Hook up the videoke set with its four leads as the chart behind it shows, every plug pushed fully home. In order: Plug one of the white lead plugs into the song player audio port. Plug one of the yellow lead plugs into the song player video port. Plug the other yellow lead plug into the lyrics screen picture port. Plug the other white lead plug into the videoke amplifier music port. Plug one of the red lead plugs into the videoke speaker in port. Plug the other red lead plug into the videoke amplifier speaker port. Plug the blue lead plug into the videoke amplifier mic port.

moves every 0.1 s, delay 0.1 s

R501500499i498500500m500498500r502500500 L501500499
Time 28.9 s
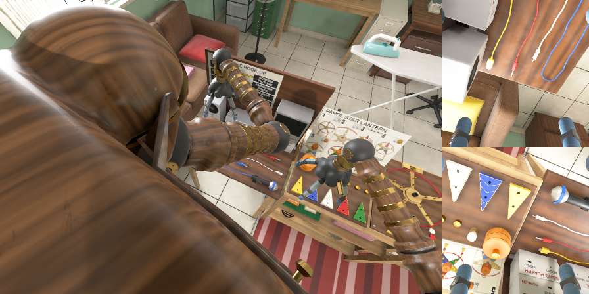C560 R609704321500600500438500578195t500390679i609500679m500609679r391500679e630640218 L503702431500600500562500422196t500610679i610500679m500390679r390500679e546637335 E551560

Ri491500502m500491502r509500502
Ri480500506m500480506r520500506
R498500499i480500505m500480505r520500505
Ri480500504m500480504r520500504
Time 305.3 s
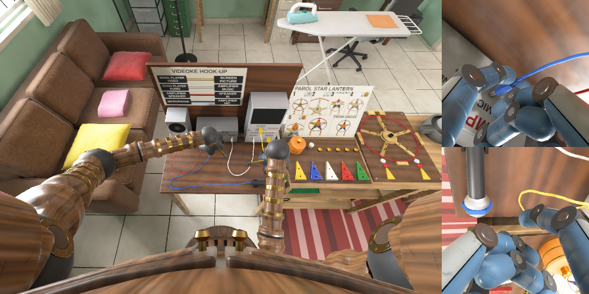C560 R564718347517596522560472575000t500522646i520500679m500475601r480500679e539674230 L489739388501593538499538407000t500477645i512500679m500524602r488500679e401644314 E500560

Lt500495493i491499497r510499496
Rt500506491 Lt500495494i488499495r512499495
Rt500506490 Li485498492r514498492
Rt500506491 Lt500494494i485498491r516498491
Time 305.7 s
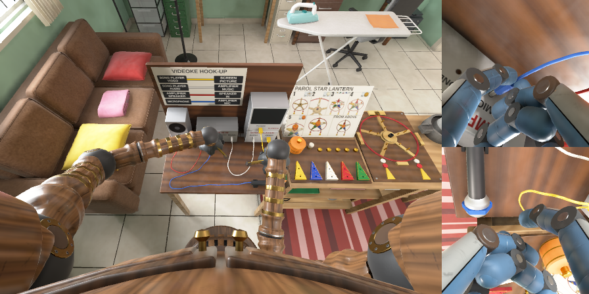C560 R564718347517596522560472575000t500523645i520500679m500476602r480500679e539674230 L489739388501593538499538407000t500478646i510500680m500524602r490500680e401644314 E500560

Lt500494491i486498492r514497492
Rt500505493 Li488498493r513497492
Rt500505493 L500499500
Rt500505494 L500497503
Rt500505495 L500496506
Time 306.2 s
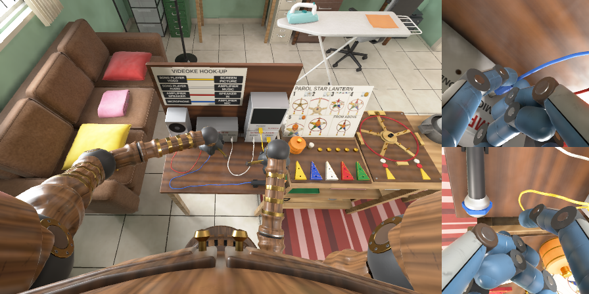C560 R564718347517596522560472575000t500523645i520500679m500475601r480500679e539674230 L489738388501593537499537407000t500477644i510500680m500524602r490500680e401644314 E500560

L500496508
L500497509
Rt500506491 L500498509
L500498509
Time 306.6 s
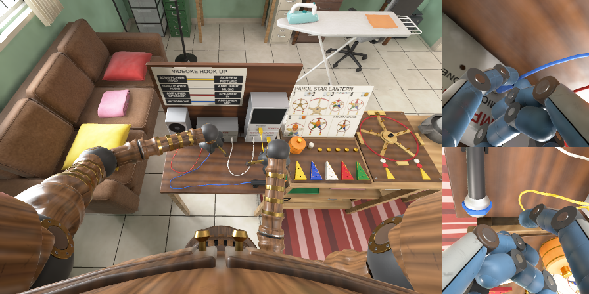C560 R564718347517596522560472575000t500522646i520500679m500476602r480500679e539674230 L489738391501593537499537407000t500478644i510502679m500524602r490503680e402644316 E500560

L500498510
L500499512
L500499513t500494492i497493497r504493497e505495509
Rt500505493 L499498514i498487497r505487496
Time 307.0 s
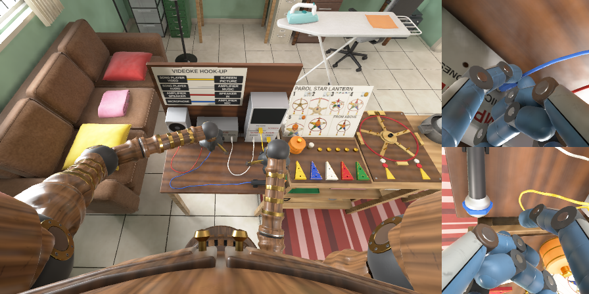C560 R564718347517596522560472575000t500523645i520500679m500475601r480500679e539674231 L490737393501593537499537407000t500477644i509507679m500524602r489508679e403643317 E500560

Rt500505494 L499499513t500495493i498487498r507487496
Li495487496r510487494
Rt500505494 Lt500495494i492487495r513487492
Lt500495494i490487494r516487490
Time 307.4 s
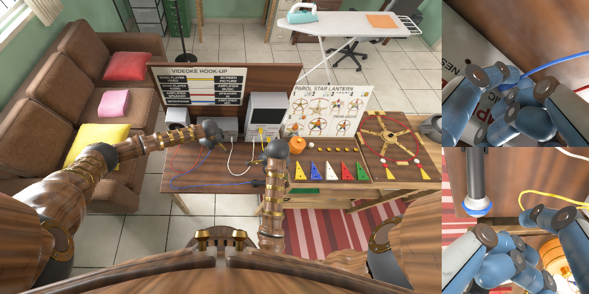C560 R564718347517596522560472575000t500522646i520500679m500476602r480500679e539674231 L489738395500593536499536407000t500478645i510504678m500525602r489505678e403642319 E500560

Rt500506491
L500498504
L500498501
L500499500
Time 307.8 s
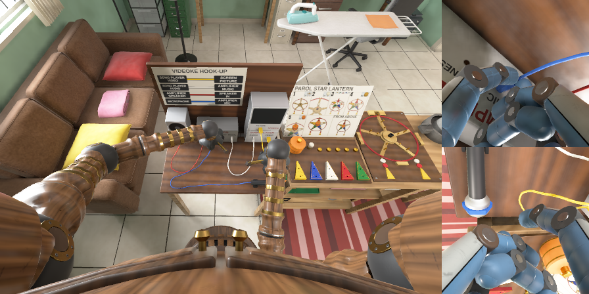C560 R564718347517596522560472575000t500523644i520500679m500476602r480500679e539674231 L489738394501593537499537407000t500478645i510500678m500524602r490501678e403642318 E500560

L501499499
Rt500505493 L501499497
Rt500505494 L501499496
hold
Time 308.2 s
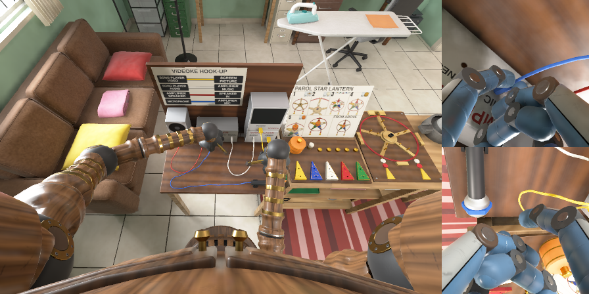C560 R564718347517596522560472575000t500523645i520500679m500475601r480500679e539674230 L489738392501593537499537407000t500478646i510495678m500525602r490495678e402643316 E500560

Rt500505495
L501498500i495510499r504509499
Lt500494491i492513498r505513498
Rt500506491 Lt500494491i507508501r492506501
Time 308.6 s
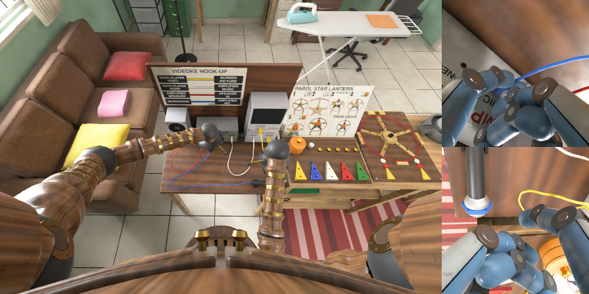C560 R564718347517596522560472575000t500522646i520500679m500476602r480500679e539674230 L489738393501593538500538407000t500478645i509501679m500524602r491500678e402643316 E500560

Rt500506490 Li508499501r492499501
Rt500506491 Li508489501r492490501
Lt500495493i508491500r492492500
Rt500505493 Li508498500r492498500
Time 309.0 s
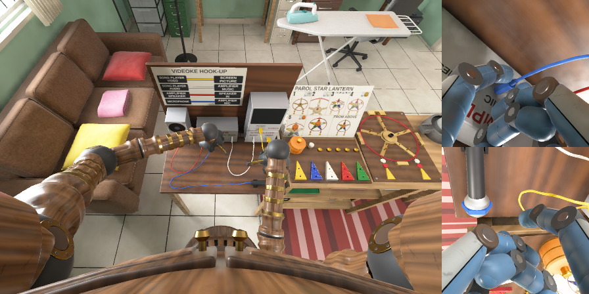C560 R564718347517596522560472575000t500523645i520500679m500475602r480500679e539674230 L489738392501593538499538407000t500477644i517495679m500525602r482495679e402643316 E500560

Rt500505493 Lt500495494i506504499r495504499
Rt500505494 Lt500494495i503505500r498505500
Rt500505495
Lt500494494
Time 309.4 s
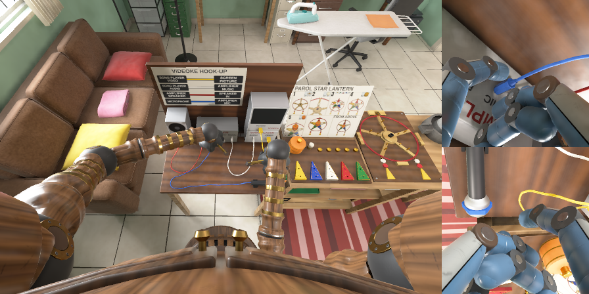C560 R564718347517596522560472575000t500522646i520500679m500475601r480500679e539674230 L489738392501593538499538407000t500478647i522499678m500525601r478499678e402643316 E500560

hold
Rt500506491 Lt500494492
Lt500494491
hold
L500497496
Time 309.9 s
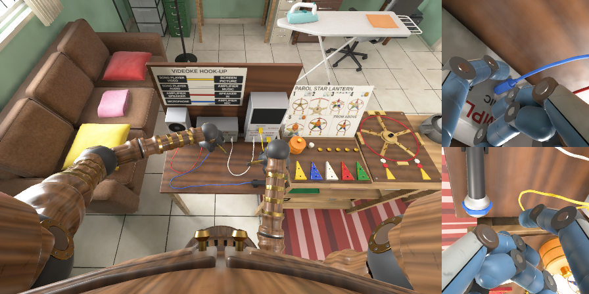C560 R564718347517596522560472575000t500523645i520500679m500476602r480500679e539674230 L489738392501593538499538407000t500477646i522500679m500524602r478499678e402643316 E500560

L500484483
Rt500505493 L500471467t500495493e483497493
Rt500505494 L498471456e479498488
L495478450t500494493e479502483
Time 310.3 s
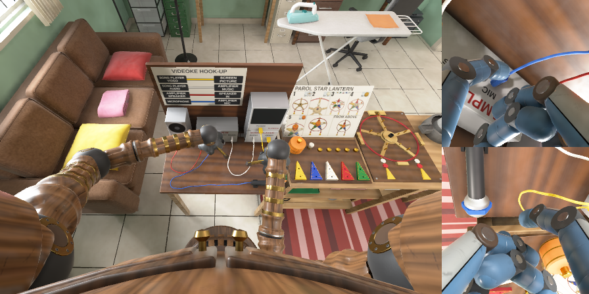C560 R564718346517596522560472575000t500523645i520500679m500475601r480500679e539674230 L489730382501592538499538408000t500478646i522500679m500525602r478499678e397643313 E500560

Rt500505494 L489481449501499501500t500494493e477502480
L485481450e474499480
Rt500506491 L482481451501500501500t500494491e473496480
L481481452502500501500e473494480
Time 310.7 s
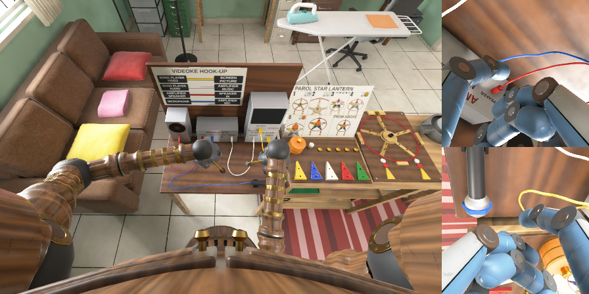C560 R564718347517596522560472575000t500522645i520500679m500476602r480500679e539674230 L482720358501592540499540408000t500478646i522500679m500524602r478499678e383642302 E500560

L480480452e474492481
L481481455501500501500e476492483
L489489472t500495493e487495490
Rt500505493 L497496490500499501500t500495494e497499498
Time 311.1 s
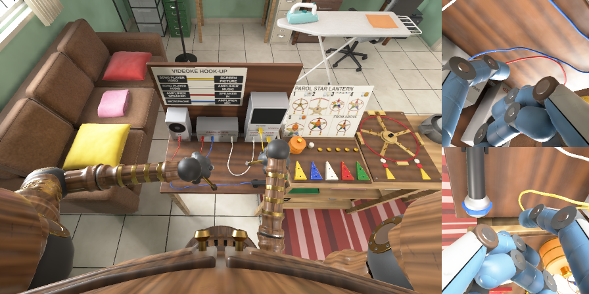C560 R564718347517596522560472575000t500523644i520500679m500475602r480500679e539674231 L475713342501590543499543410000t500478646i522500679m500525602r478499678e374640296 E500560

Rt500505494
hold
Rt500505495 Lt500494493
Lt500494492
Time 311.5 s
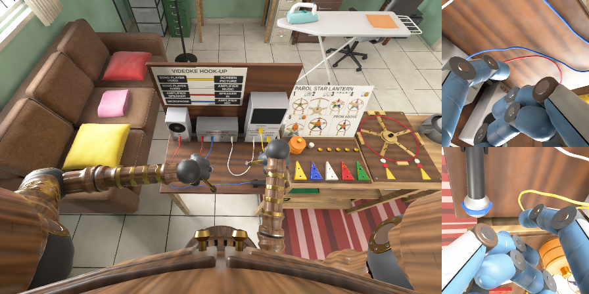C560 R564718347517596522560472575000t500522646i520500679m500475601r480500679e539674230 L475713341500591542500542409000t500478646i522500679m500524602r478499678e373639295 E500560

hold
Rt500506491
Rt500506490 L501500499
Rt500506491 Lt500494493
hold
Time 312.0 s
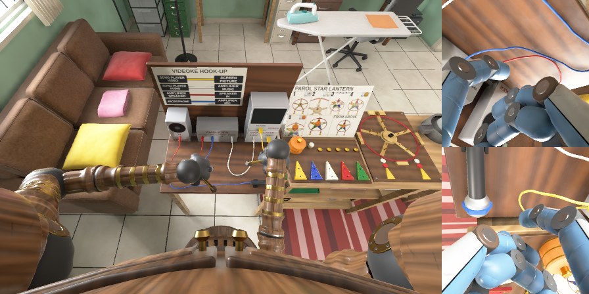C560 R564718347517596522560472575000t500523644i520500679m500476602r480500679e539674230 L475713341500591542500542409000t500478647i522500679m500525602r478499678e373640295 E500560

Rt500505493 Lt500494493
Rt500505493
Rt500505494 Lt500494492
Rt500505495 Lt500494491
hold
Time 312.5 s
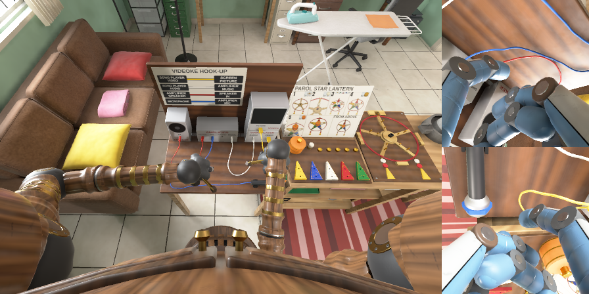C560 R564718347517596522560472575000t500522646i520500679m500475601r480500679e539674230 L475713341500591542500542409000t500478646i522500679m500524602r478499678e373640295 E500560

hold
Rt500506491
Lt500495493
Lt500495493
Lt500494493
Lt500494493
Rt500505493 Lt500494493
Rt500505494
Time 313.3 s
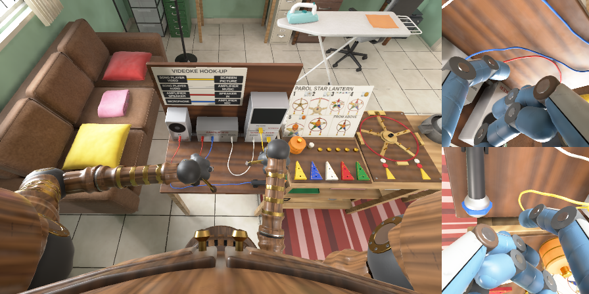C560 R564718347517596522560472575000t500523645i520500679m500475601r480500679e539674230 L475713341500591542500542409000t500478647i522500679m500525601r478499678e373640295 E500560

Lt500494492
Rt500505494 Lt500494491
hold
Rt500506491 Lt500494492
Lt500495493
Lt500495494
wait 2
Rt500505493
Rt500505494
Lt500494492
Rt500505495 Lt500494491
hold
Lt500494492
Rt500506491 Lt500494493
Rt500506490 Lt500495494
Rt500506491
done
